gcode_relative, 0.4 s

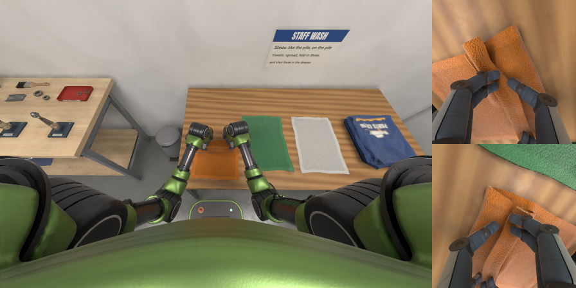R 503 -89 853, -12 -7 -99, -87 -48 14, 17, tips 0 -17 145, 12 18 146, -12 17 146. L 493 62 854, -12 7 -99, 87 -48 -14, 12, tips 0 14 144, 12 -15 146, -12 -15 146. Base. Head 0 63. Camera 97 0 1663, 45 0 -89, 0 -100 0

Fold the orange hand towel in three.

T1 G91 G1 X-2.3 Y-0.8 Z-6.3 A0.5 B-0.9 C0.0 S28.5
T1 M100 (thumb) 0.0 -5.8 0.2
T1 M100 (index) 0.0 4.7 0.2
T1 M100 (middle) 0.0 5.3 0.1
T2 G91 G1 X-2.4 Y0.8 Z-6.6 A-0.5 B-0.9 C0.0 S27.6
T2 M100 (thumb) 0.0 8.8 1.9
T2 M100 (index) 0.0 -7.2 0.5
T2 M100 (middle) 0.0 -8.0 1.0
